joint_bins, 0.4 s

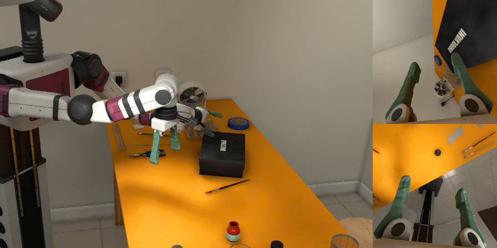R joints 87 -4 32 -164 112 -152, 535 50 1102, 0 0 -100, 0 -100 0, 100. L joints 1 40 89 -20 -74 -9, 395 618 956, 27 83 -48, -15 -46 -88, 70. Torso joints 810. Camera 1253 -1008 1761, -48 78 -40, 84 53 3

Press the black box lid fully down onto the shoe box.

128 128 128 128 128 128 255 126 128 141 129 118 125 178 128
